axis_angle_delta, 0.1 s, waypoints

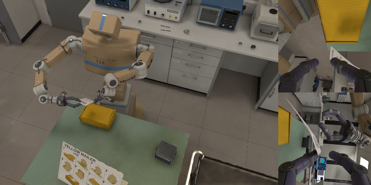R 462 -128 1109, -5 100 -3, -4 3 100, 17, tips 0 -17 146, 0 16 146. L 391 -22 1101, -33 -49 -81, 93 -31 -19, 22, tips 0 20 146, 0 -19 146. Base. Camera 1373 407 2506, -60 -8 -79, -15 99 1

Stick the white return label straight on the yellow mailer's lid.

right position: 0.0 0.0 0.0; rotation: -0.78 -0.59 -0.21 0.6; gripper: 1.6; thumb: 0.0 0.0 0.0; index: 0.0 0.0 0.0
left position: 0.0 0.0 0.0; gripper: 2.2; thumb: 0.0 0.0 0.0; index: 0.0 0.0 0.0
base: 0.0 0.1 0.6
